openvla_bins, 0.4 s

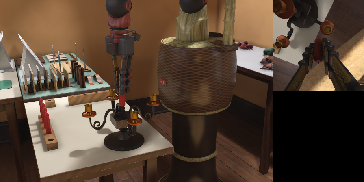R -53 -13 1103, 2 94 34, 78 20 -60, 18. Base. Camera 1378, -3 -95 -32

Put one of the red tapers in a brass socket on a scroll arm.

149 134 123 129 127 129 0 128 128 128
